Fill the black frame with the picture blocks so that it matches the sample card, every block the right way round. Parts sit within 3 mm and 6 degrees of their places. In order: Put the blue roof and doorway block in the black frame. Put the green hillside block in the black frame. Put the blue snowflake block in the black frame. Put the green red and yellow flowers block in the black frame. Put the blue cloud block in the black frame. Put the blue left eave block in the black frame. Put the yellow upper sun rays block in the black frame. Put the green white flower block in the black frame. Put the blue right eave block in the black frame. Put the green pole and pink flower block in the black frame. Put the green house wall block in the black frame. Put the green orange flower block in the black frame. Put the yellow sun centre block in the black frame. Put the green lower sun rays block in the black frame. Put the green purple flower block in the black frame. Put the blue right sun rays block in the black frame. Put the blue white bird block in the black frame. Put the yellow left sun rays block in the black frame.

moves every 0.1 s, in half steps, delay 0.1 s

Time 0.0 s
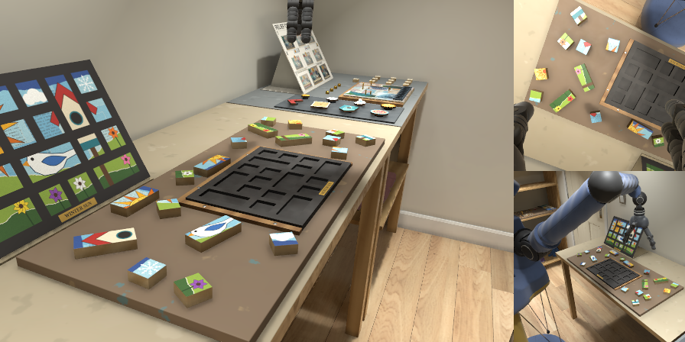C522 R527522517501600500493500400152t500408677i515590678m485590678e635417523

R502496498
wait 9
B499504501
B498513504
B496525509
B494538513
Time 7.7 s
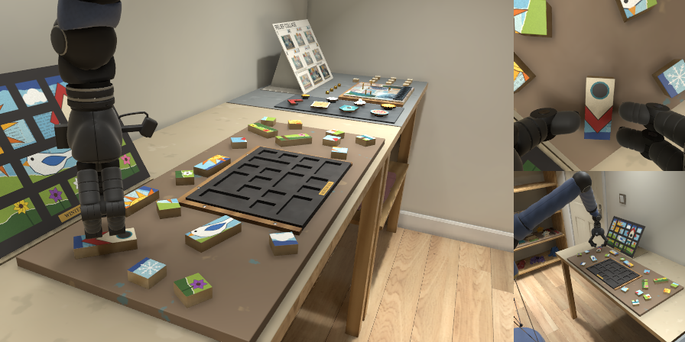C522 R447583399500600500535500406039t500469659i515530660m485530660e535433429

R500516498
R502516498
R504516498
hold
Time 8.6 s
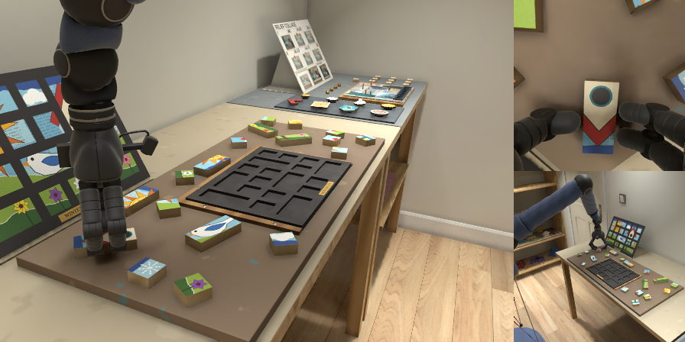C522 R447589399500600500535500406038t500469659i515530660m485530660e533437429

Ri500495500m500495500
Rt500503500i500495500m500495500
Rt500499499i500499500m500499500
Rt500501498i500499499m500499499
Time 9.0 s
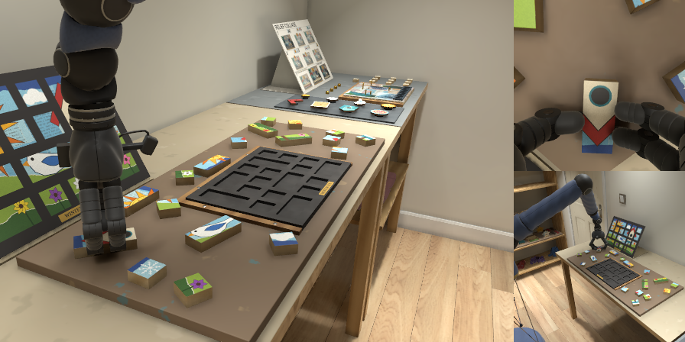C522 R447589399500600500535500406029t500473659i515525660m485525660e533437429

R502492500i500499499m500499499
R502478500t500503499i500497499m500497499
R506466504
R515462515500504500500
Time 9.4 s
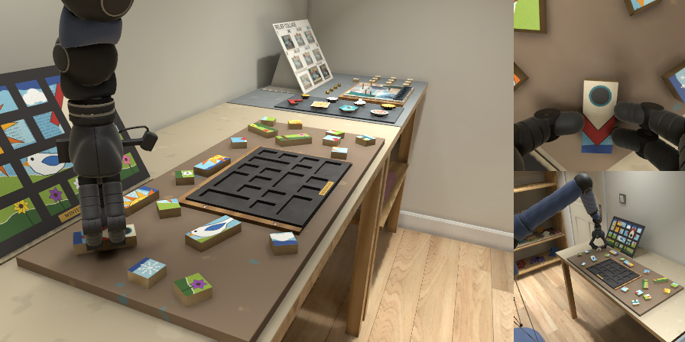C522 R447587399500600500535500406029t500472658i515524660m485524660e533436429

R531468538500510500500t500504499i500496499m500496499
R547474564498516502500t500505498
R563480583498522502500
R571486593498526502500t500506498i500495499m500495499
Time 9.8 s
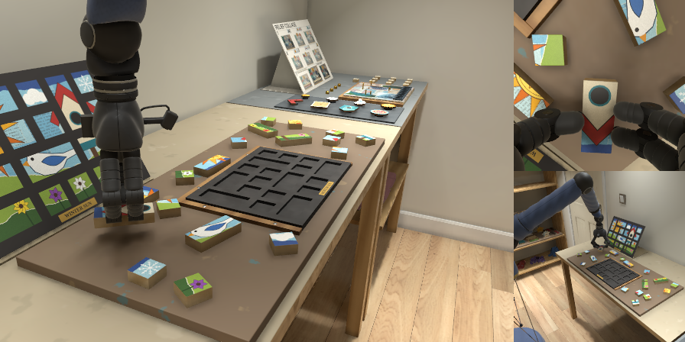C522 R455581409499600499527499404029t500472659i515524660m485524660e543433436

R574488597498526502500
R576492598496526502500
R572494595498526502500
R570496593498524502500
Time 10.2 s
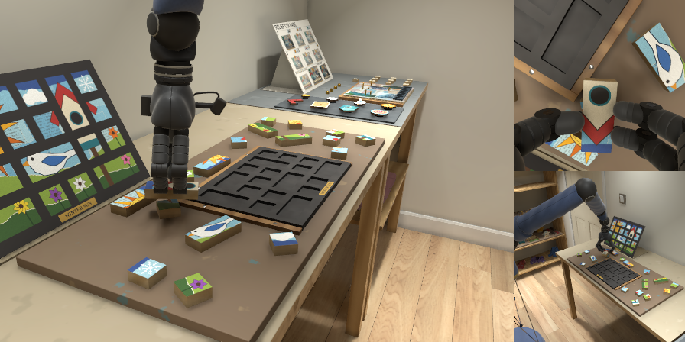C522 R470580430496600496508497400029t500472659i515524661m485524661e564437454

R567496589498524500500
R563496581498522500500e580532546
R558496578498520500500e564494519
R560496580498522500500e545448488
